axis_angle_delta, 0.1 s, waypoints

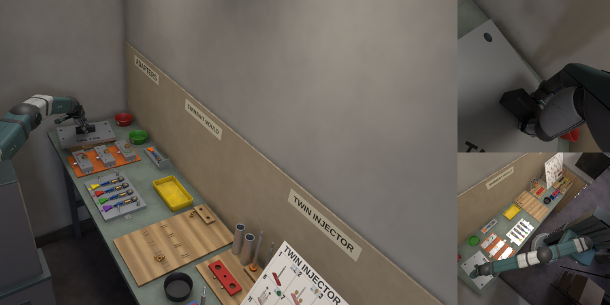R 684 -497 54, -8 -30 -95, 96 -27 0, 14, tips 15 32 124, 21 59 125, 5 62 125. Base. Camera -929 -78 1069, 63 -53 -57, -58 -81 12

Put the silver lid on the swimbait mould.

position: 0.0 0.0 0.0; rotation: -0.52 0.78 -0.35 0.1; gripper: 0.0; thumb: 0.6 4.4 -2.4; index: -0.2 -2.8 -1.5; middle: 0.0 -1.5 -0.7
base: 0.0 0.0 0.0
